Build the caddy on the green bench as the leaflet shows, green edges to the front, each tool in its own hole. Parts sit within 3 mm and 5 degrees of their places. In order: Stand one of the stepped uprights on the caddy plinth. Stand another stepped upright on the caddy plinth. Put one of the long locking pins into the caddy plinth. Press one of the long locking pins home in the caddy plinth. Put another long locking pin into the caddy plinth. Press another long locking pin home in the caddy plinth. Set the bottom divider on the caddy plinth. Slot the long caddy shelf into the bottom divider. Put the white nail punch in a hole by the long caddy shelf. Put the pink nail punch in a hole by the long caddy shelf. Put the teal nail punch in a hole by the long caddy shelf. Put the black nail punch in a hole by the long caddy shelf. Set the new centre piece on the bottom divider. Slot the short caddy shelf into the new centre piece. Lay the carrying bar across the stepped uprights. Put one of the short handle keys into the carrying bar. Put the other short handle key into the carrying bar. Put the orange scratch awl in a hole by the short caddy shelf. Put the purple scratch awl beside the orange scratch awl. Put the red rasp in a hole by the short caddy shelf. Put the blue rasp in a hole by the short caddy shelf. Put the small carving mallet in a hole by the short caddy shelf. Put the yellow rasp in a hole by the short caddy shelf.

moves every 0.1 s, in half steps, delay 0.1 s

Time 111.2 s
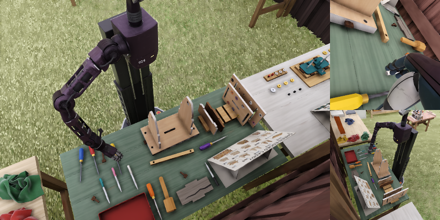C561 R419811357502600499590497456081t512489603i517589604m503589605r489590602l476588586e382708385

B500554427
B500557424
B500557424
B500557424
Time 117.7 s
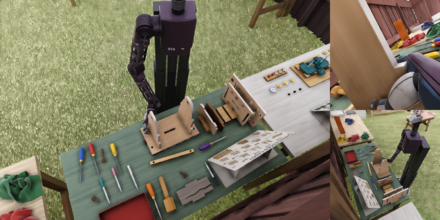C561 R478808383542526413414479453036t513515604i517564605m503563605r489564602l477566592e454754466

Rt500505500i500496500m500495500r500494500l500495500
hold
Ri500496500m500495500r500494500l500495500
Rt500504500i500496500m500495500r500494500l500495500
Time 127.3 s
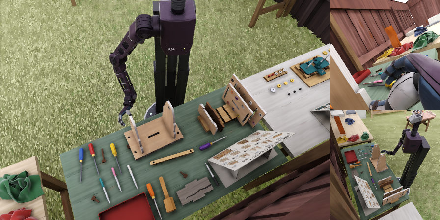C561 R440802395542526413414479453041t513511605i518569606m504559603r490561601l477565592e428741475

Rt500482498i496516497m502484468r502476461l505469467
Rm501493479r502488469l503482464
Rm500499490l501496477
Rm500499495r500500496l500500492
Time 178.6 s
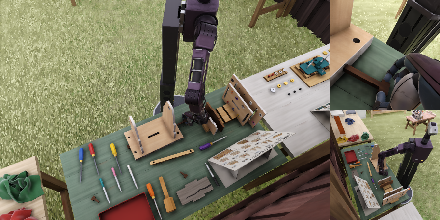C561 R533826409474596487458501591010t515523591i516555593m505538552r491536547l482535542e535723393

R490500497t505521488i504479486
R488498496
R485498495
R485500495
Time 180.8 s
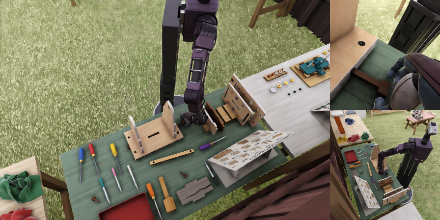C561 R531827408474596487458501591023t514515590i513564592m505536560r491534553l482533548e534723393

R523502512r500500502
R522502513r500500501l500500501
R517502511r500500501l500500501
hold
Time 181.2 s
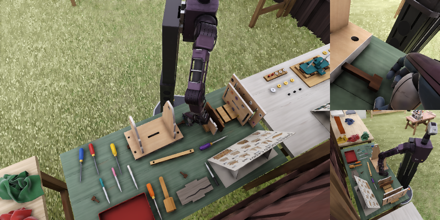C561 R535827410474596487458501591022t514515591i513563592m505537562r491534555l482533550e535724394

hold
Rt500502500i500498500
Rt501505500i501495500
Ri501495500
Ri501495500
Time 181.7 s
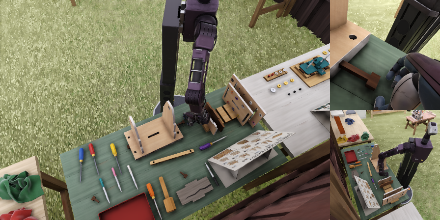C561 R535827410474596487458501591017t514518591i514560592m505537562r491534555l482533550e536724394

Rt500502500i500495500
Rt500502500i500495500
Rt500502500i500495500
Rt500503500i500495500
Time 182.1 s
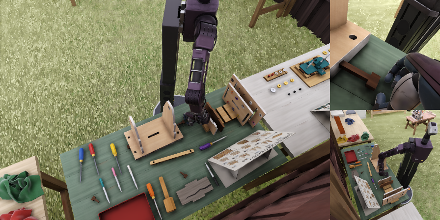C561 R535827410474596487458501591011t514522591i515554592m505537562r491534555l482533550e536724394

Rt500504500i501495500
Rt500504500i501495500
Rt500504500i501495500
Rt500503500i500495500
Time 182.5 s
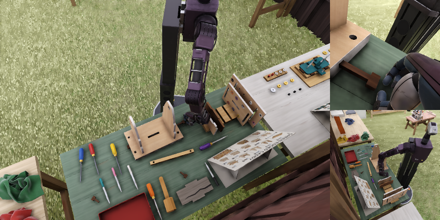C561 R535827410474596487458501591004t514526591i516548592m505537562r491534555l482533550e536724394

Rt500503500i500495500
Rt500504499i500496499
Rt500504499
Rt500504500
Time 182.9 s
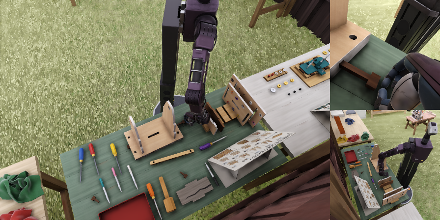C561 R535827410474596487458501591000t514530590i516543592m505537562r491534555l482533550e536724394

Rt500504500
Rt500504500
Rt500501500
Rt501503498i501496498
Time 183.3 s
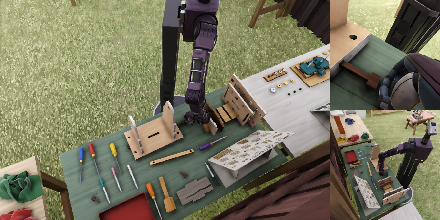C561 R535827410474596487458501591000t514533591i516543592m505537562r491534555l482533550e536724394

Rt501507496i501492496m500500498r500500498l500500498
R496500500t502510494i502490493m500500497l501500498
R492500498r500500497l501500498
R491500496t502510494m500500497l501500498
R491498496r500500498
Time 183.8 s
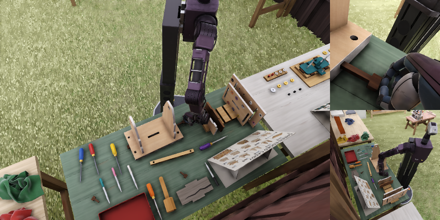C561 R534827409474596487458501591000t514534590i517542592m505537559r492534553l483533548e535724394

R491498496m500500497r500500498l500500498
R490498497r500500498l500500498
R490500497m500500498r500500498
R490500497m500500498r500500498l500501498
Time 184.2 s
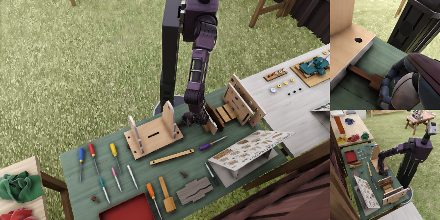C561 R532827408474596487458501591000t513534590i517542592m505537556r492534550l482533545e534724394

R490500497m500500498r500501498
R490498497m500501498r500501498
R490498497l500501499
R491498496m500501499r500501499
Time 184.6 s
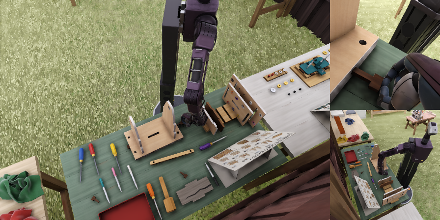C561 R529827407474596487458501591000t513534590i517542592m505537553r492535548l482534544e533723394

R491500496
R490500497l500501499
R490500497r500501499
R490498497
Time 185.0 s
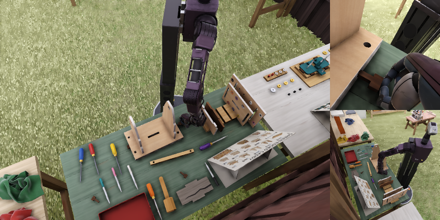C561 R527827406474596487458501591000t513534590i517542592m505538553r492536547l482535542e533723394

R491498496
R490498497
R490500497
R490500497
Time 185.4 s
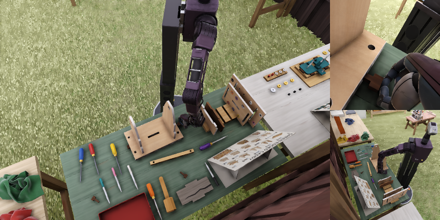C561 R525827405475596487458501591000t513534590i517542592m505538553r492536547l482535542e532722394

R491498496
R491498496
R491498496
R492500498
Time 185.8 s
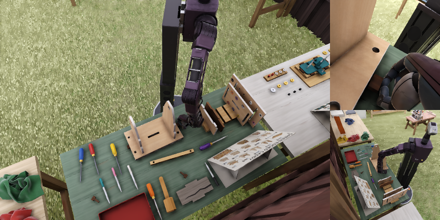C561 R523827404475596487458501591000t513534590i516542592m505538553r492536547l482535542e531722394

hold
hold
hold
R499496502
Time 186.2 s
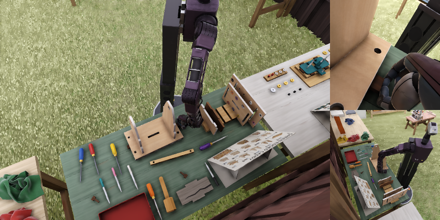C561 R523827404474596487458501591000t513534590i516542592m505538553r492536547l482535542e531722394

R508484506t502507496i501494495m500499502r500499501l500500501
R519470512500502500500t502501499i500502499m500498506r500498506l501499503
R526450515t500488501i498515500m500499506r500498505l501498505
R524438514t501495501i499507501m500500505
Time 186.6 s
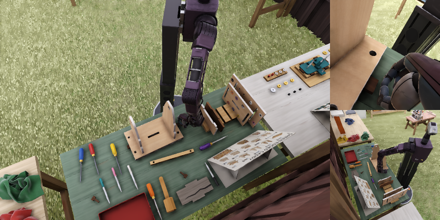C561 R525822405474596487459501591000t514532590i516546591m505536558r492534551l482534545e531717390

R519440512t499485500i497515500m500500505r500500502
R513454509t499488500i498512500l500500501
R508474506t499489499m500500502r500500502l500500501
Rl500500501
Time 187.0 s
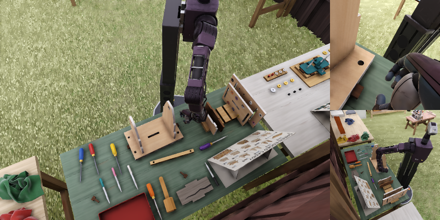C561 R528812407475596487459501591021t513516590i513563592m505536563r492534554l482533548e533708386

Rt500498500r500500502l500500501
Rl500500501
Rl500500501
Rt500499501i500501501
Rt500496507i500507508m500501510r499500503l500500501
Rt501488512i501516512m499508526r499502523l501497512
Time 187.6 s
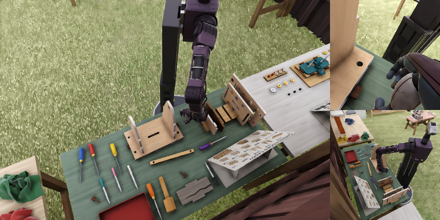C561 R528812407474596487459501591025t513514593i513566595m505536565r492534556l482533549e533708386

Rt502480511i503520510m498532539r497522543l499508533
Rt500481506i504514505m499550531r498545541l495535539
R502498501m499544514r498552522l493552524
Rt498495499i502503499m500521501r501530506l496542505
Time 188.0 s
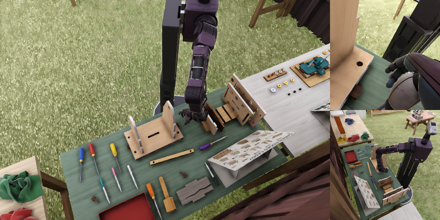C561 R528812407474596487459501591080t514492604i517587605m503581606r489574604l478564592e533708386

Rt499498499m500508499r501514498l499523494
Rr500507498l500509495
hold
R504498502500498500500t500499500
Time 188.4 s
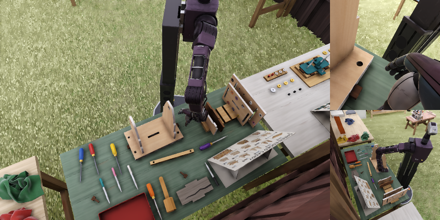C561 R528812407474596487459501591081t513490603i518589604m503589605r489589602l477585587e533708386

R518490504503490499500
R534480508504482500500
R548470511509472500500
R553466511511466501500
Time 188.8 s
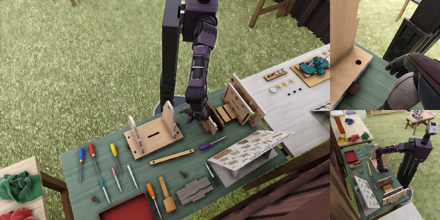C561 R532810408476596487452499588081t513489603i518589604m503589605r489590602l477585587e535707385

R551464510511462501500
R545464509508462502500
R539466506508462502500
R533466505508462502500
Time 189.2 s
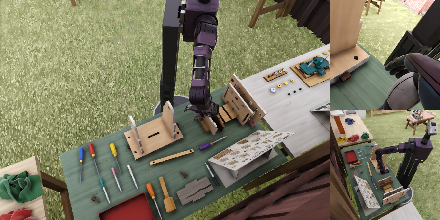C561 R542803409479597488431493572081t513489603i518589604m503589605r489590602l477585587e539707384

R530468504505462503500e521498497
R525468504505462503500e524496496
R520470501505460503500e524494496
R515470501505460503500t500509501i500493501m500495500r500494500l500495502e525490495
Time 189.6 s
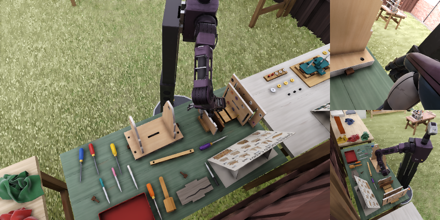C561 R548795409481597487412489547081t513489603i518589604m503589605r489590602l477586587e543706384

R511472501503462504500i500491501e535484493
R507472499501462503500t500513501i500487501m500490500r500490500l500492504e544478493
R504472496501462503500t500514500i500485500m500488500r500487500l500487502e547470492
R504474497501462503500t500513500i500486500m500488500r500487500l500488501e547472495
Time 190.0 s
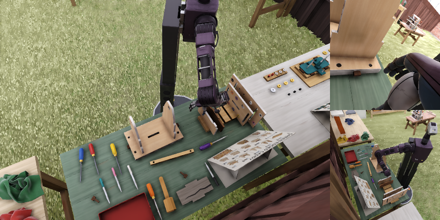C561 R550790409483597484404487525065t513501604i518577605m503581605r489581602l477577591e551702382

R504476497501460503500t500511500i500493500m500488500r500487500l500496500e547474496
R505478498502460501500i500495500m500489500r500495500l499498500e545478500
R508480497504462502500m500495500r500495500e544480502
R513484497504462500500t500499500i500500501m500501500r500496500l500498500e543482504
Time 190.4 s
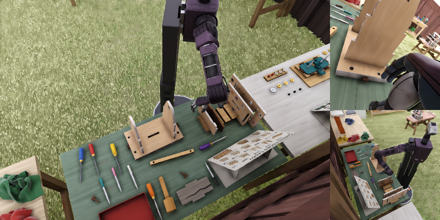C561 R551785408488597482401486494038t513514604i518565605m503565605r489567602l477567592e560697382

R519490498505462498500t500505499i500497500m500499500r500497500e540486504
R525496499508462497500t499500500i500500501m500499500e533490505
R530502502510462498500t500506499i500496499m500497499e530496506
R534508504513464497500t500499500i500500499m500498500
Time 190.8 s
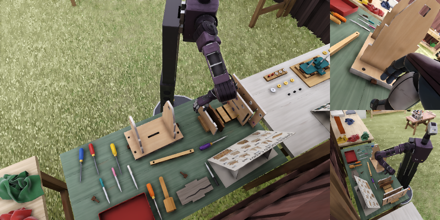C561 R555784407493598484405489471036t513516604i518564606m503565605r489564602l477566592e567695383

R540516504515466496500i500500499
R547524505518468496500i500502501
R544526506518474496500
R535524506515480496500
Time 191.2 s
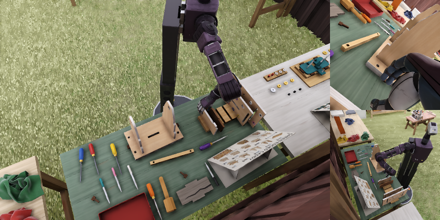C561 R563788408498600494414495449036t513516604i518564605m503564605r489564602l477566592e572697385

R520514505510490498500
hold
hold
hold
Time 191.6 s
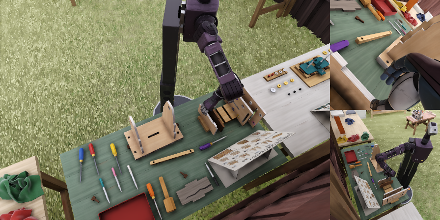C561 R567791409500600500418500443036t513515604i518564606m503564605r489564602l477566592e572697385

hold
R506516492501498498500
R508536484
R507552486
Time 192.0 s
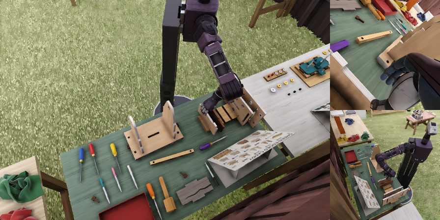C561 R568793407500600500418500443036t513515604i518564606m503564605r489564602l477566592e573698386

R503560495
R502564501e513546522
R501564503e507548521
R500560504501500498500
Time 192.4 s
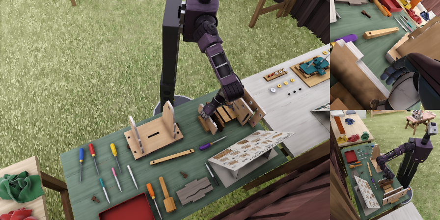C561 R568805406500600500418500443036t513515604i518564606m503564605r489564602l477566592e576707390

R498554504
R501534503e498526513
hold
hold
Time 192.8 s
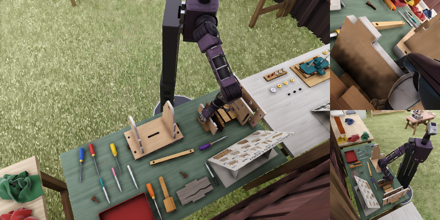C561 R568814406501600501418501443036t513515604i518564606m503564605r489564602l477566592e577713393

hold
Rt500504500i500493499m500495500r500495500l500496500
hold
Ri500494500m500495500r500495500l500496500
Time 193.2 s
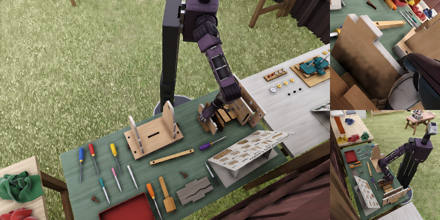C561 R568814406501600501418501443029t513518604i518559605m504560605r489561602l477563592e577712393

Rt500503500i500496500m500495500r500495500l500496500
Rt500503500i500496500m500495500r500495500l500496500
Ri500495500m500495500r500495500l500495500
Rt500503500i500495500m500495500r500495500l500495500
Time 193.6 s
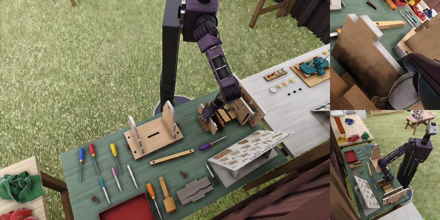C561 R568814406501600501418501443020t513521604i518554605m504554605r489555602l477558592e577712393

Rt500503500i500495500m500495500r500495500l500494500
Rt500504500i500495500m500495500r500495500l500494500
Rt500504500i500495500m500495500r500495500l500494500
Rt500504500i500494500m500495500r500495500l500494500
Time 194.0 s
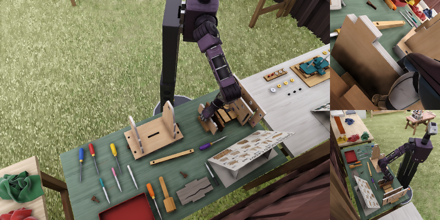C561 R568814406501600501418501443012t513524604i518549606m504549605r489549602l476552592e577712393

Rt499499500i500499500m500495500r500495500l500494500
R499500502t500506499i500495498m500499499r500494500l501493500
Rt502521493i499488495m500496497r500495500
Rt504533484i498481491m500493495
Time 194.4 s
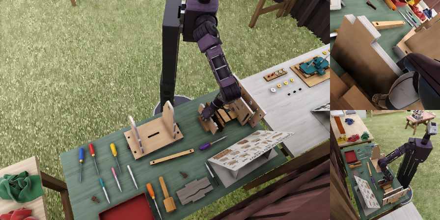C561 R568814406501600501418501443009t513525605i518547606m503545605r489543602l477544592e577712393

Rt504536481i498479490m501491495r501494497
Ri498478489m501490495r502493496
Ri497477488l500499500
R501496503
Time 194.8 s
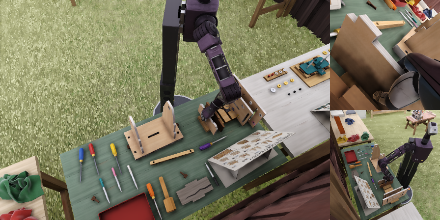C561 R568814406501600501418501443006t514528604i518547606m504545605r489543603l477542592e577712393

R501480503r501494497
R501462503
R499448502
R499444502
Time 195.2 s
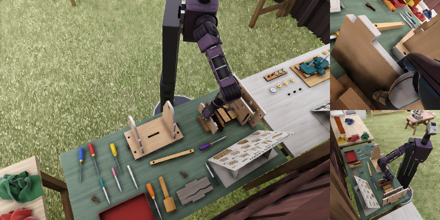C561 R568810406501600501418501442006t514528604i517547606m503545605r490542602l477541592e575708390

R499446502
R501454503
R501472503
hold
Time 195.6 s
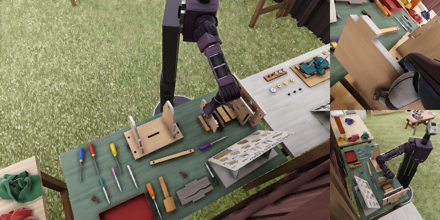C561 R568800406501600501418501443005t515528604i517547606m503544605r490541602l477541592e572702386

hold
hold
R494490517499510502500
R487480534499522502500
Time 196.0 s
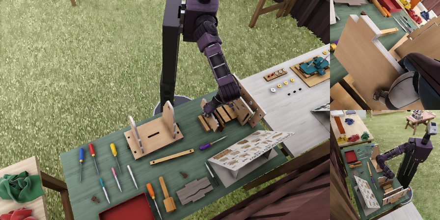C561 R568799407501600501417501444005t515528604i517547606m503544605r490541602l477541592e572702386

R483472547500532500500t501534482m501491496
R482470554500536500500
R483470556500540500500
R485470557500540500500
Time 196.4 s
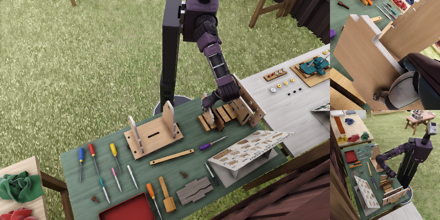C561 R564793418501600500405501469006t515528604i517547606m505545605r490541602l477541592e571702386

R488470555500540500500
R491470554499540502500
R494470553499540502500
R496472552499540502500
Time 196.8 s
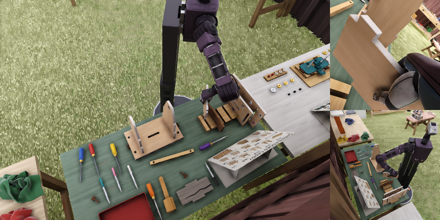C561 R563787429500600499400500496006t515528604i517547606m505545605r490541602l477541592e570701385

R497472550500540500500
R500474549500540500500
R504474547500540500500
R504474545500540500500
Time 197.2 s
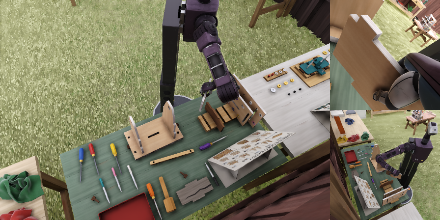C561 R563782437500600499402500521006t515528604i517547606m505545605r490541602l477541592e569701385

R507474544500540500500
R510476543499540502500
R513478542499540502500e499494497
R515478541500540500500e499492497
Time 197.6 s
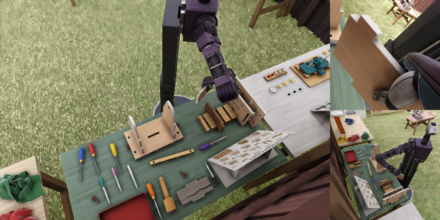C561 R565777445499600498412500547006t515528604i517547606m505545605r490541602l477541592e569700385

R517478538500538500500e496492496
R518478536502540501500e495492497
R520480537502540501500t500534482
R521480535500538500500
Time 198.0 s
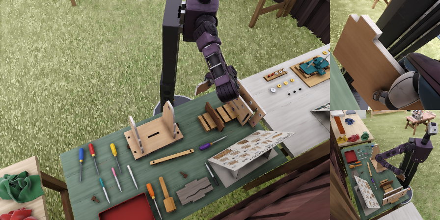C561 R568773452498600499428499569006t515528604i517547606m505545605r490541602l477541592e569699384

R519482530500534500500
R516486521500526500500
R509492513500514500500
R504496506500506500500
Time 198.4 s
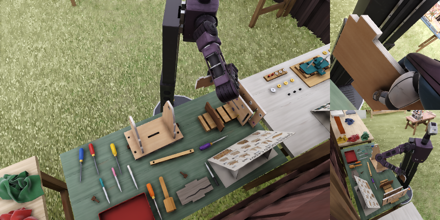C561 R572770456498600499442499582006t514528604i517547606m505545605r490541602l477541592e568699384

hold
hold
B500500499
B499499494
B498498487
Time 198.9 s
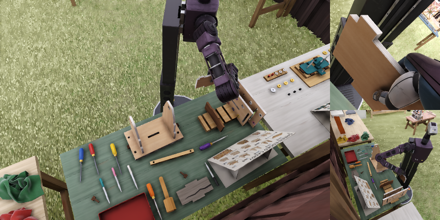C561 R572770456497600499443499582006t514528604i517547606m505545605r490541602l477541592e567699384

B497497480
B496496474
B495495467
B495494461
